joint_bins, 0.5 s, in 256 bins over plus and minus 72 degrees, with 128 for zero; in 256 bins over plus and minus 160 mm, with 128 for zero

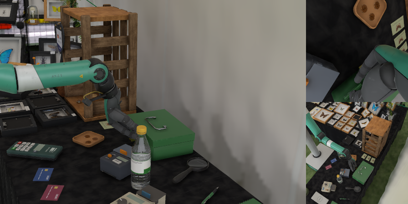R joints 3 16 74 1 -60 -112, 726 -77 80, 56 -58 -59, 9 75 -66, 10, tips 22 37 153, 23 79 155, 9 55 93. Camera 176 -1200 677, 45 82 -36, 88 -47 3

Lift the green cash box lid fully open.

137 126 121 140 147 115 21 128 128 128 128 128 128 128 128 128
